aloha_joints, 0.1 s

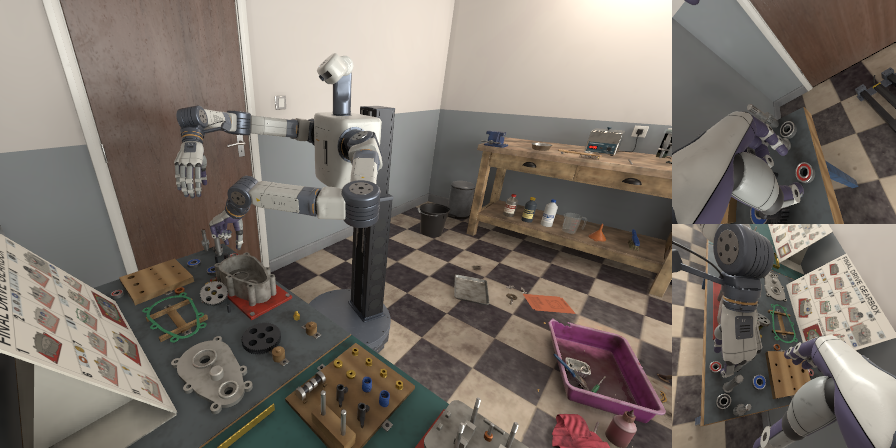R joints 98 5 -85 63 105 -63 -17, 600 131 1073, 0 0 -100, 27 96 0, 96, tips 15 -12 123, 21 106 124, 4 106 125, -13 107 122, -28 104 102. L joints 64 60 -69 104 89 -57 -20, 538 219 905, 0 0 -100, -54 84 0, 23, tips 15 -20 125, 15 -73 125, 6 -43 74, -10 -40 66, -21 -39 59. Torso joints 668. Base. Camera 621 1167 1379, -39 -82 -41, -91 42 1
[1.124, 1.047, -1.200, 1.809, 1.555, -0.988, -0.343, 0.24, 0.015, -0.020, 0.125, 0.015, -0.073, 0.125, 0.006, -0.043, 0.074, -0.010, -0.040, 0.066, -0.021, -0.039, 0.059, 1.708, 0.086, -1.479, 1.104, 1.828, -1.103, -0.297, 1.00, 0.015, -0.012, 0.123, 0.021, 0.106, 0.124, 0.004, 0.106, 0.125, -0.013, 0.107, 0.122, -0.028, 0.104, 0.102, 0.668, 0.000, 0.000, 0.000]

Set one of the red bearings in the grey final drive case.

[1.106, 1.044, -1.203, 1.804, 1.553, -0.966, -0.358, 0.24, 0.015, -0.020, 0.125, 0.015, -0.073, 0.125, 0.006, -0.043, 0.074, -0.010, -0.040, 0.066, -0.021, -0.039, 0.060, 1.709, 0.087, -1.479, 1.105, 1.829, -1.103, -0.296, 1.00, 0.015, -0.012, 0.123, 0.021, 0.106, 0.124, 0.004, 0.106, 0.125, -0.013, 0.107, 0.122, -0.028, 0.104, 0.102, 0.668, 0.000, 0.000, 0.000]
